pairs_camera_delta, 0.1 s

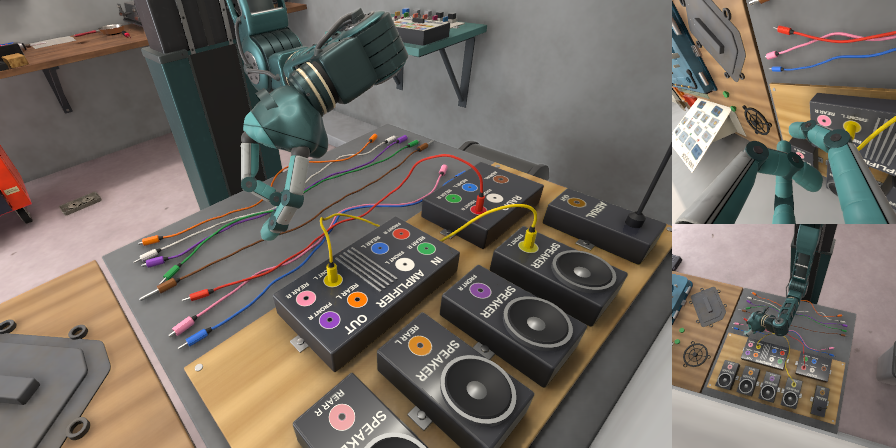R -87 0 463, -27 96 11, 95 25 15, 24, tips 0 29 107, 14 8 153, -14 8 152. Base. Camera 436, -8 -79 -61

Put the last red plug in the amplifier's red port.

position x=-40 y=+11 z=+46 rotation rx=+9.9 ry=-8.8 rz=+5.9 grip=+1 thumb thumb_x=+0 thumb_y=+0 thumb_z=-1 index index_x=+0 index_y=+0 index_z=+0 middle middle_x=+0 middle_y=+0 middle_z=+0 | base forward=+0 left=+0 turn_left=+0.0
